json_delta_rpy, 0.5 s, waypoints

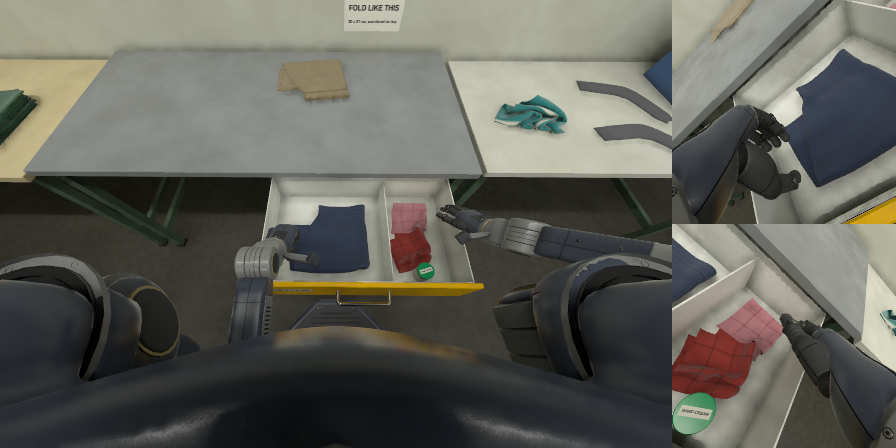R 360 -363 837, -9 0 -100, 99 8 -9, 26, tips 59 102 76, 26 137 103, 4 148 107, -17 137 106, -39 118 90. L 319 125 843, -3 0 -100, -100 7 3, 41, tips 15 -19 124, 21 -75 125, 4 -75 125, -13 -76 122, -27 -78 110. Base. Head 0 64. Camera 93 -2 1475, 44 0 -90, 0 -100 0

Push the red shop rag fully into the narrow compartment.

{"right": {"grip": 0.00, "thumb": {"thumb_x": -36.4, "thumb_y": -54.9, "thumb_z": 4.8}, "index": {"index_x": -8.7, "index_y": -84.8, "index_z": 22.4}, "middle": {"middle_x": 1.9, "middle_y": -104.3, "middle_z": -29.8}, "ring": {"ring_x": 7.1, "ring_y": -97.3, "ring_z": -36.1}, "little": {"little_x": 15.8, "little_y": -80.0, "little_z": -29.1}}, "left": {"thumb": {"thumb_x": 0.1, "thumb_y": 0.2, "thumb_z": 0.0}, "index": {"index_x": -0.1, "index_y": -0.5, "index_z": 0.0}, "middle": {"middle_x": 0.0, "middle_y": 0.5, "middle_z": -0.1}, "ring": {"ring_x": 0.0, "ring_y": -0.1, "ring_z": 0.0}, "little": {"little_x": -0.1, "little_y": 0.3, "little_z": 0.0}}}
